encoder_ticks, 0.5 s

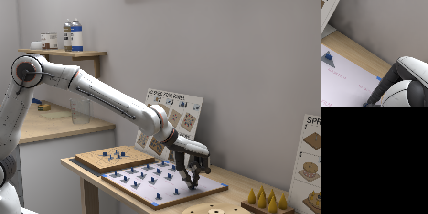R joints 54 18 101 36 32 -70, 522 -479 40, 10 -5 -99, 89 -44 11, 0, tips 22 55 176, 24 73 178, 9 62 104, -14 58 93, -30 56 83. Torso joints 411. Base. Camera -714 -1311 563, 78 61 -17, 61 -79 -3
2665,2257,3197,2457,2415,1250,0,22,55,176,24,73,178,9,62,104,-14,58,93,-30,56,83,411,0,0,2048

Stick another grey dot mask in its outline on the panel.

2655,2232,3179,2431,2514,1172,1,23,64,173,25,64,175,9,62,95,-14,58,84,-29,57,76,411,0,0,2048
